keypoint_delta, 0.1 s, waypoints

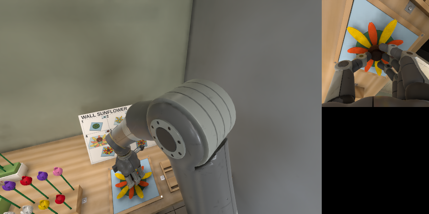R -148 687 334, 4 100 -4, 70 -6 -71, 29, tips 0 -23 175, 30 18 176, 0 29 178, -30 17 176. Base. Camera 752, 0 60 80, 100 0 0

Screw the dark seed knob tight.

R500500499510499491489501511t500508497i500500500m500489497r500501500 B500500501
